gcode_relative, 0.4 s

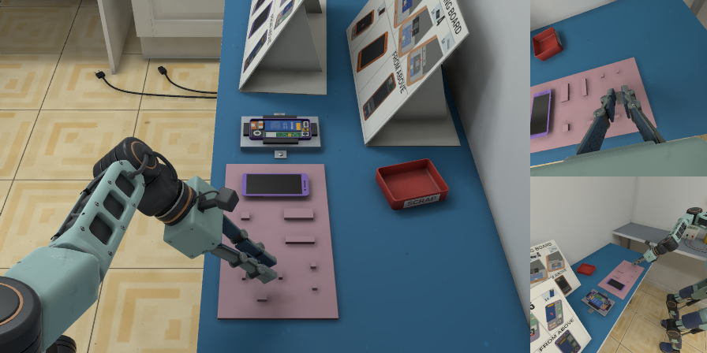R 545 -3 861, 64 -11 -76, -18 -98 -1, 16. Camera 430 -632 1692, 13 70 -70, 98 -18 0

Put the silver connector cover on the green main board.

G91 G1 X28.3 Y84.9 Z15.9 A0.0 B0.0 C0.0 S13.3
